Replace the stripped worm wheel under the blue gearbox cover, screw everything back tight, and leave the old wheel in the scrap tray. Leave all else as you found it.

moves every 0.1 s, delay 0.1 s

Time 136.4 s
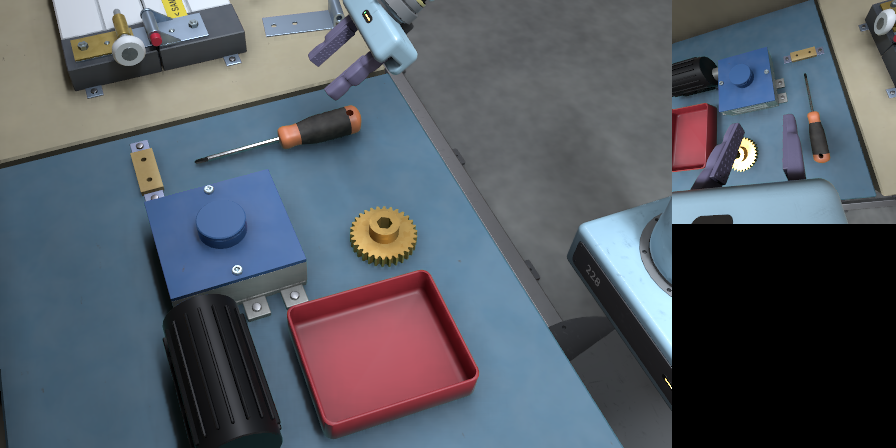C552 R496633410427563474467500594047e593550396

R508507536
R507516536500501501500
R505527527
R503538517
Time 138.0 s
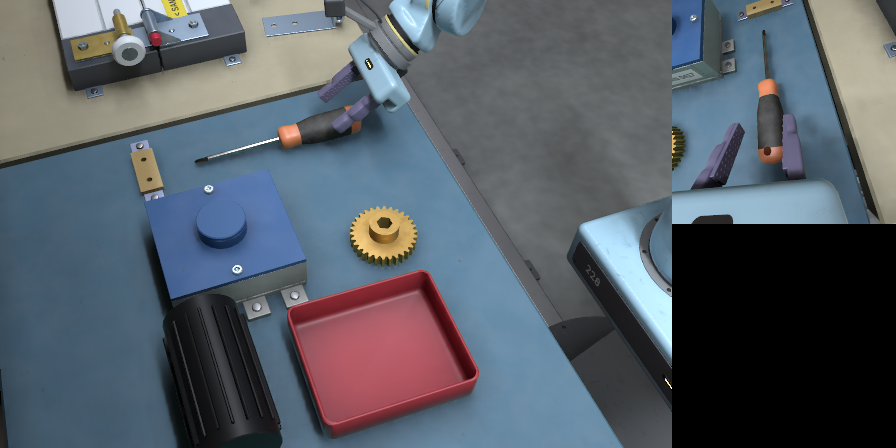C552 R498664428425562475468500595047e570563412

R497516499
R498513499
R499510499
R500505498
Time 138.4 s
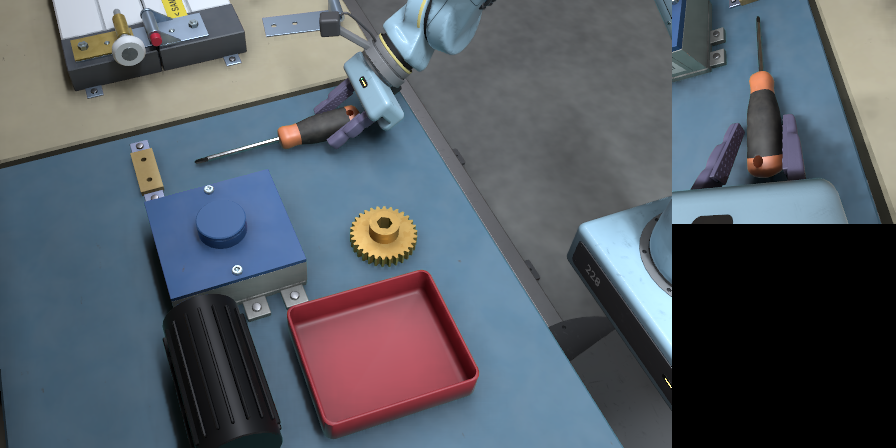C552 R497671427425562475468500595047e564567414

R501501498500500500476
R501500498
hold
hold
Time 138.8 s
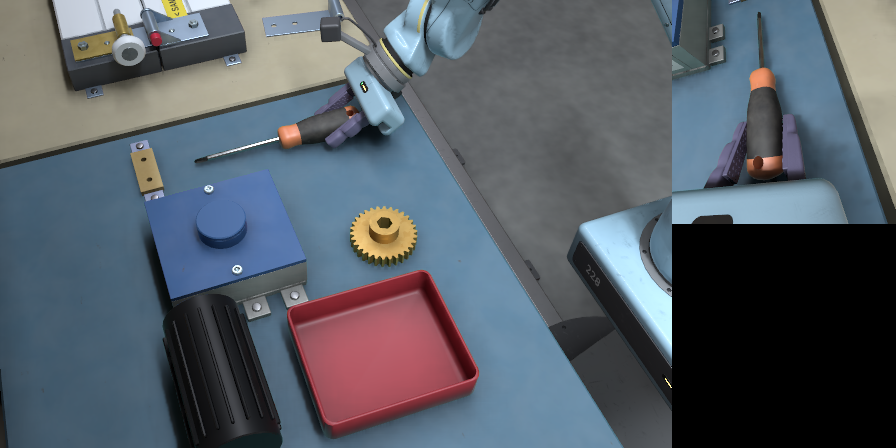C552 R497671427425562475468500595036e563567414

hold
hold
R499499500
R500495500
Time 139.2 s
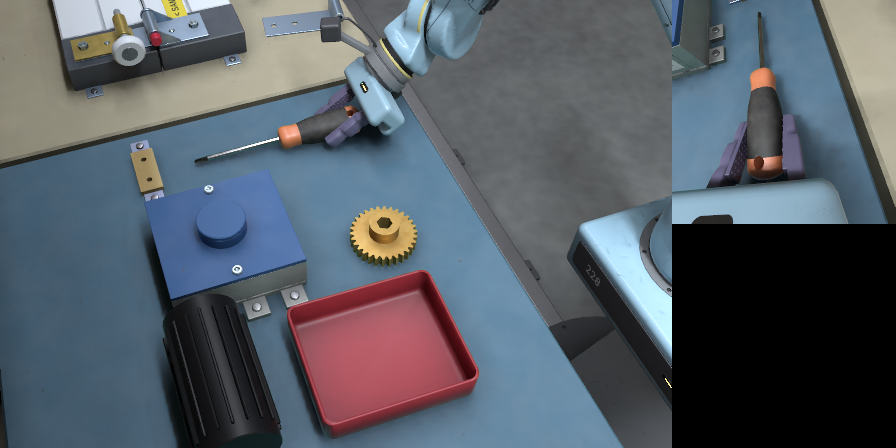C552 R497671427425562475468500595035e563567414

R499489501500499500500
R496478504500494497500
R492471509502489494500
R490473513504486493500
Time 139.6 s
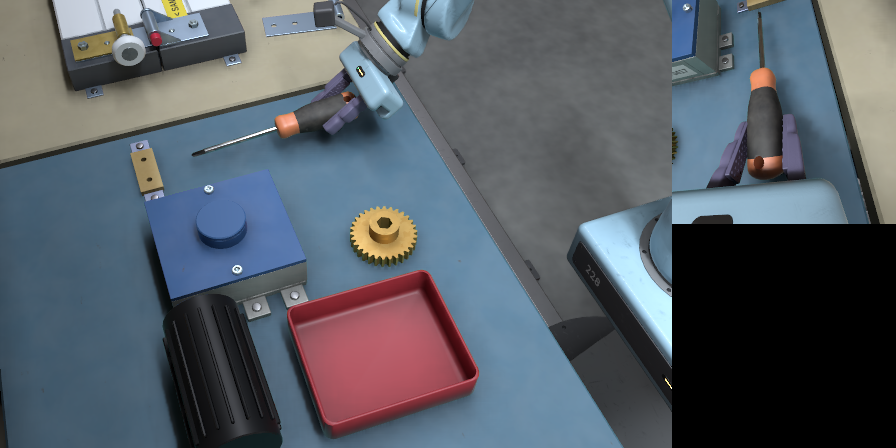C552 R495665428429564471462500592035e567565413

R488480514504484493500e496503499
R488484514504484492500e487508497
R487484514506483491500e483510497
R483482513508479491500e481513500
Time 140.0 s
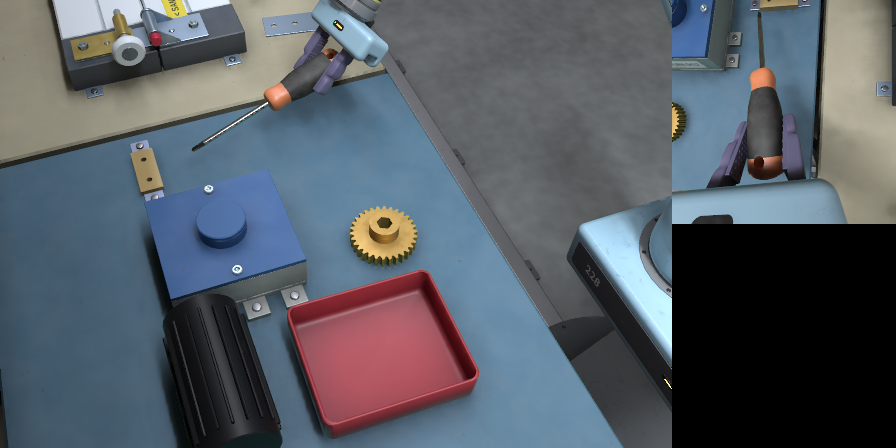C552 R490656434446574460441500581035e566565412

R480482513510476490500
R478481510512475490500
R476481505512475491500
R473480500513474492500
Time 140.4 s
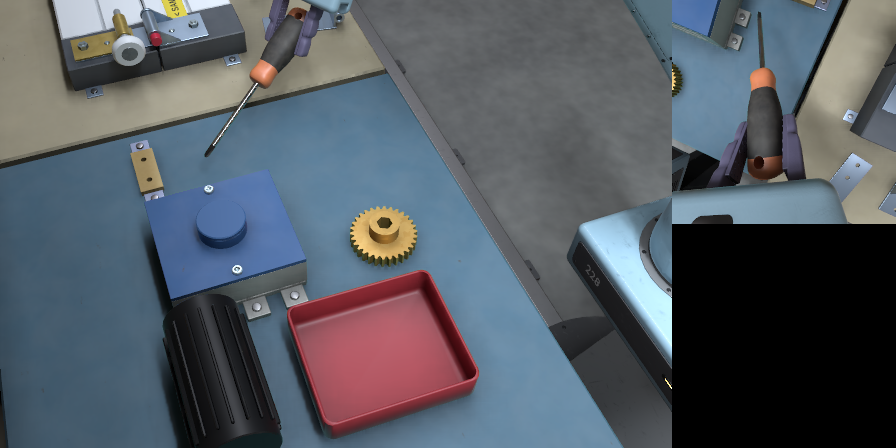C552 R481647438473587458416500554035e557572413

R473481496514474494500
R473480491515472496500
R473480485516471497500
R473479476518468499500
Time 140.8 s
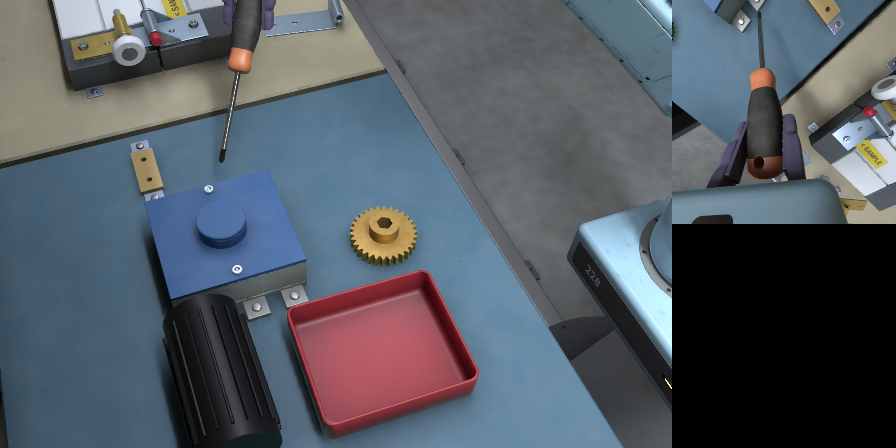C552 R469639436496596472401500515035e546583413

R478481470518469501500
R484484468516473502500
R491490468512480502500
R499494469506489502500
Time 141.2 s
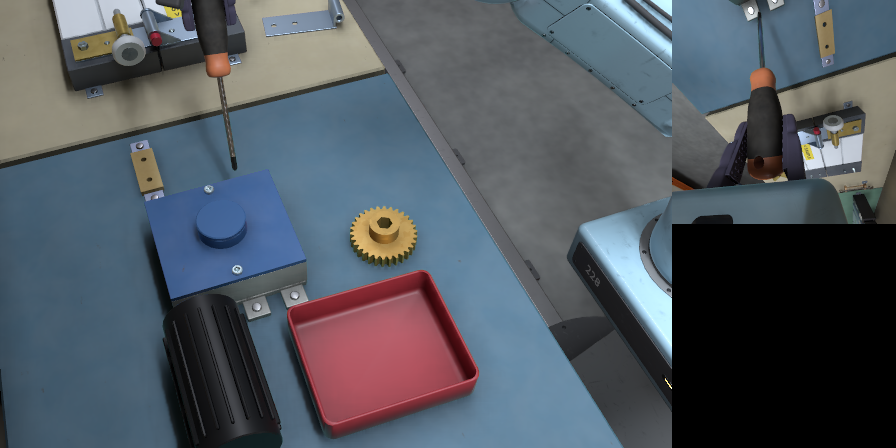C552 R461632422501600496404500471035e539589403

R506494471502496501500
R510491472
R511489469499499499500
R512491467
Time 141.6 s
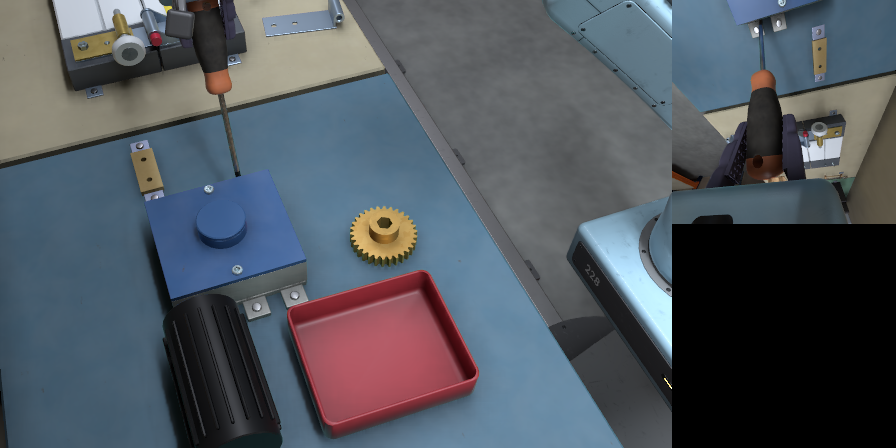C552 R464628411498600502406499465036e544580393

R511493471
R511493472
R509494474
R507496476
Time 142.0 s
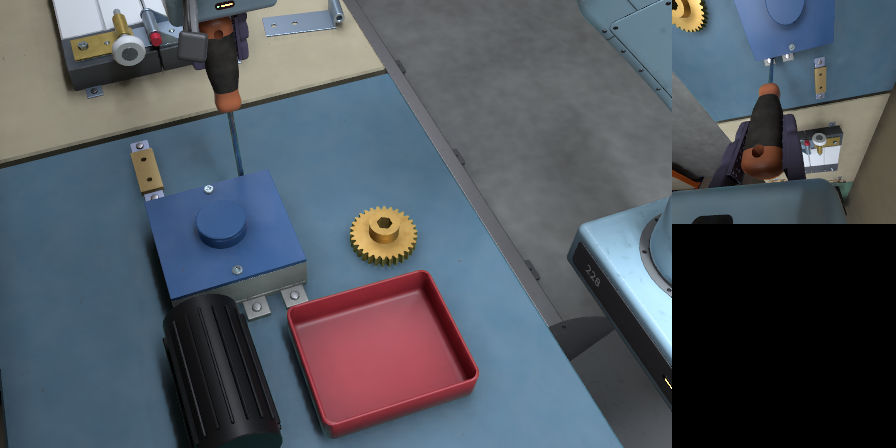C552 R468625398500600502407500464034e549575387

R507497478
R505498485
R503497491
R501494498
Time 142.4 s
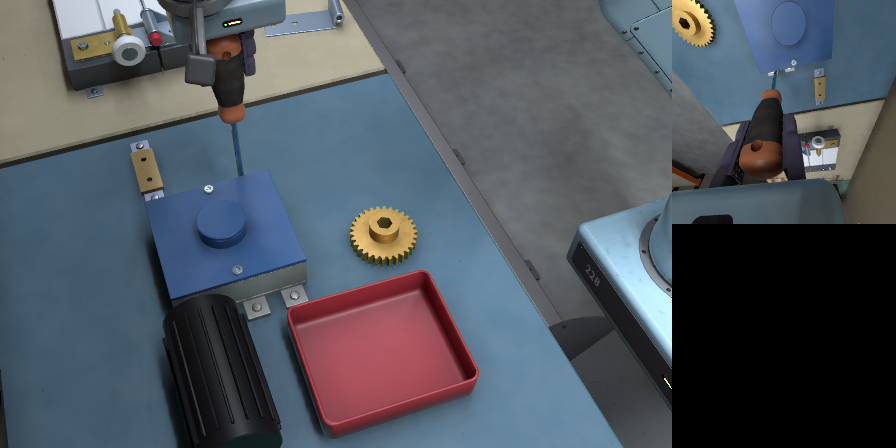C552 R471624392499600503407501464034e553572382

R498487504496502499500
R497475507497506499500
R495471506498515500500
R493477503500530501500
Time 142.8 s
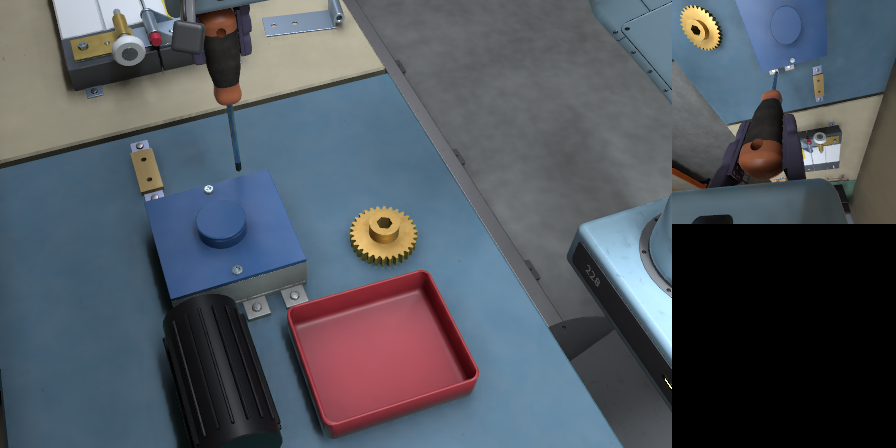C552 R470616393500600500404500470033e551573384

R492488500500543500500
R493496498500551500500
R494499498500554500500
R496499497500554501500
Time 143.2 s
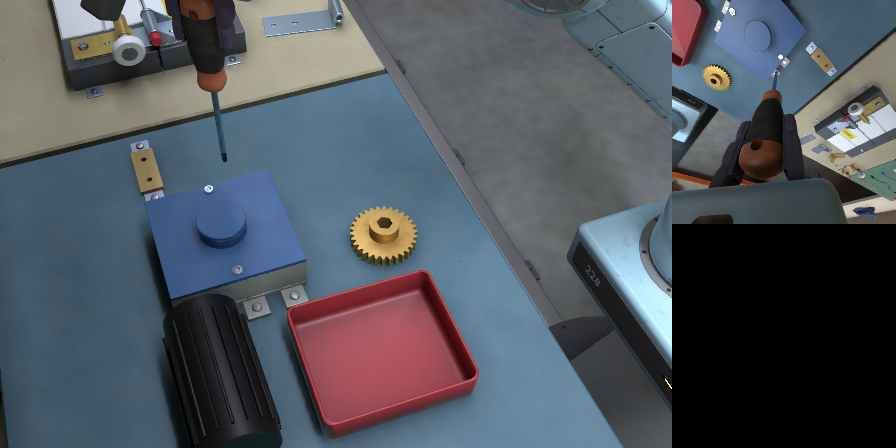C552 R467612393500600500407500536033e546578383

R497501497500554501500
R499500496499553500500
R499501495499552500500
R500504494500547500500
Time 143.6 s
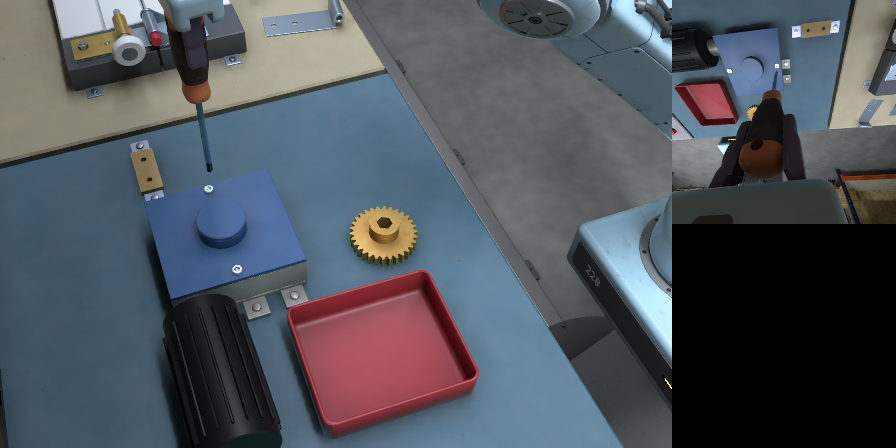C552 R466612391500600499463501593033e544581379

R501507494500538501500
R501510497500523501500
R501509499500510500500
hold
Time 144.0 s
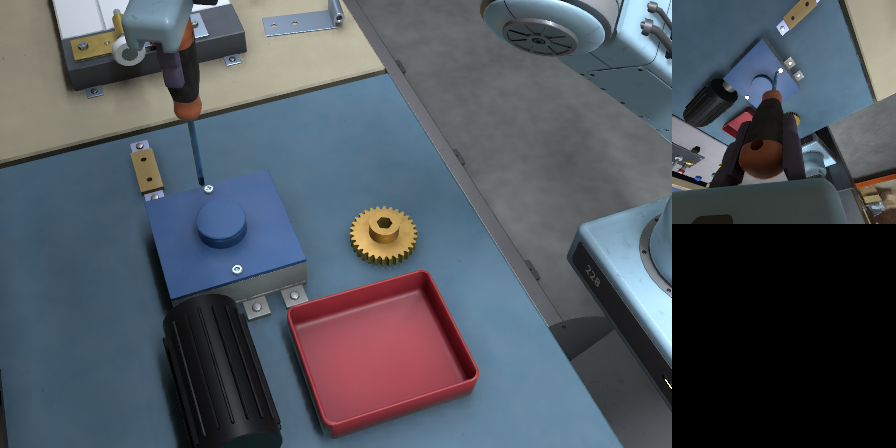C552 R466615389500600500509500600033e544581374

hold
hold
hold
R501500503500500499500
R501501505
